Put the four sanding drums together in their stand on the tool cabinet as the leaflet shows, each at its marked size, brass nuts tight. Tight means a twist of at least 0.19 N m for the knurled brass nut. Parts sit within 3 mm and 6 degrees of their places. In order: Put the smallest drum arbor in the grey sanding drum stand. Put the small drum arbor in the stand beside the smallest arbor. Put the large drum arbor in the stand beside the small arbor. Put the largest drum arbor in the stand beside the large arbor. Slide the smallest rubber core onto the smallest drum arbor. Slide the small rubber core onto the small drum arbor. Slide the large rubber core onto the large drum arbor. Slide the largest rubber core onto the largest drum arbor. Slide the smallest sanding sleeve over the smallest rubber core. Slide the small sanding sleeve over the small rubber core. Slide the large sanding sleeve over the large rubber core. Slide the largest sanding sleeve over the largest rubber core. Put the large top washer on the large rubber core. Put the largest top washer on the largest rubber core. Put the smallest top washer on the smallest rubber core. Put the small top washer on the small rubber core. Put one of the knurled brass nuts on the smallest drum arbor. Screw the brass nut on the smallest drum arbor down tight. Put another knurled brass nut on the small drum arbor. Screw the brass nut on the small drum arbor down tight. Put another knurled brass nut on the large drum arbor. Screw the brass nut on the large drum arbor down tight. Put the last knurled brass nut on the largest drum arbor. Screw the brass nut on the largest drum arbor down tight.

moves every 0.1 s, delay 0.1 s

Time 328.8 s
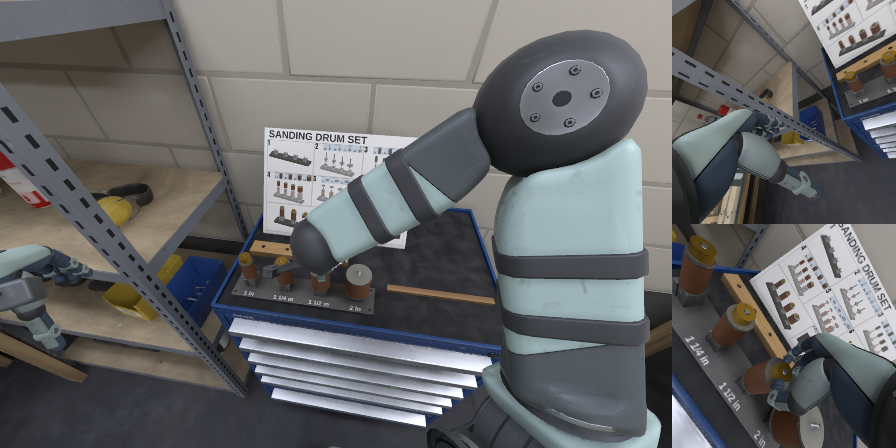C543 R491613333501600500495500600010t510523591i515555592m506537555r492534549e537517294 L421571287500600500540500409081t513510603i518411604m503411605r489410602e402523204

R502500499500502500500
R502500499500510500500t507522487i505478485m500501499r499501499
R502500499500518500500
R502500498500514500500
hold
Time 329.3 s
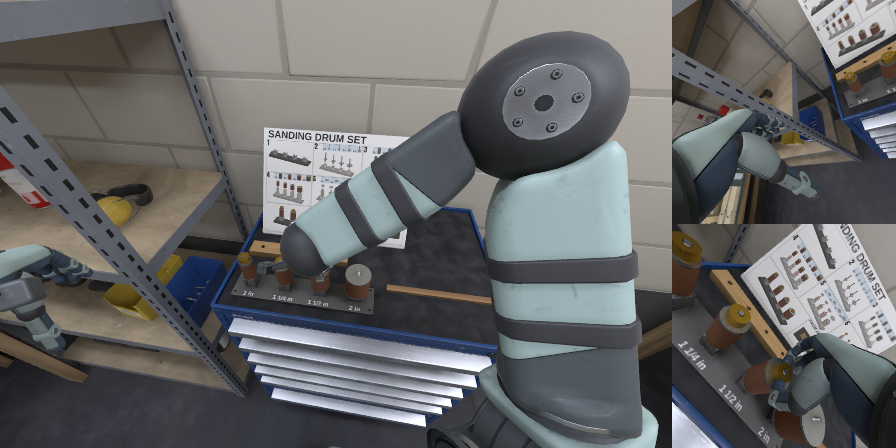C543 R490613333500600500511500599010t509523591i515555592m506537553r491535547e532517293 L421571286500600500540500409081t513510603i518411604m503411605r489410602e401523204

hold
Rt510522487r500501500
R503500499500502500500
R502500499500507500500
R502500499500512500500
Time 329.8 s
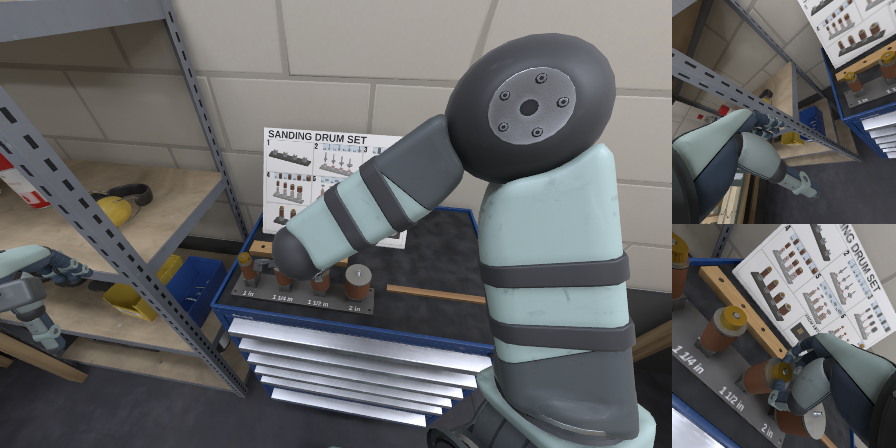C543 R490613333500600500513500599010t510523591i515555592m506538553r491536547e531517292 L421571286500600500540500409081t513510603i518411604m503411605r489410602e401523204

R502500499500509500500
hold
hold
R503500499500500500500t509518491i502482490
Rt503506498i500493498
